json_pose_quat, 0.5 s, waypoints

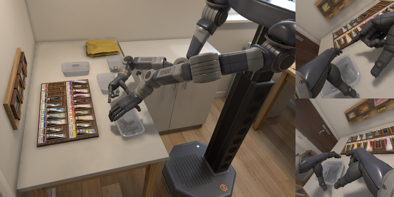R 583 -104 87, -8 90 -42, 100 9 0, 70, tips 15 -12 123, 15 104 124, 6 43 74, -10 40 66, -21 39 59. L 575 -27 52, 1 -9 -100, -100 -9 0, 96, tips 15 25 115, 21 -121 115, 4 -121 116, -12 -122 112, -28 -115 94. Base. Camera 792 748 804, -30 -72 -63, -94 32 9
{"right": {"position": [0.583, -0.104, 0.087], "rotation": [0.397, -0.570, -0.621, -0.362], "gripper": 0.070, "thumb": [0.015, -0.012, 0.123], "index": [0.015, 0.104, 0.124], "middle": [0.006, 0.043, 0.074], "ring": [-0.010, 0.040, 0.066], "little": [-0.021, 0.039, 0.059]}, "left": {"position": [0.575, -0.027, 0.052], "rotation": [0.030, 0.737, -0.674, 0.034], "gripper": 0.096, "thumb": [0.015, 0.025, 0.115], "index": [0.021, -0.121, 0.115], "middle": [0.004, -0.121, 0.116], "ring": [-0.012, -0.122, 0.112], "little": [-0.028, -0.115, 0.094]}, "base": [0.000, 0.000, 0.000]}

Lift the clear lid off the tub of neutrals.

{"right": {"index": [0.015, 0.106, 0.124], "middle": [0.006, 0.043, 0.073], "ring": [-0.010, 0.040, 0.065]}, "left": {"position": [0.575, -0.027, 0.029], "rotation": [0.030, 0.738, -0.674, 0.034], "thumb": [0.015, 0.027, 0.115], "index": [0.021, -0.121, 0.114], "ring": [-0.012, -0.123, 0.112], "little": [-0.029, -0.118, 0.091]}}
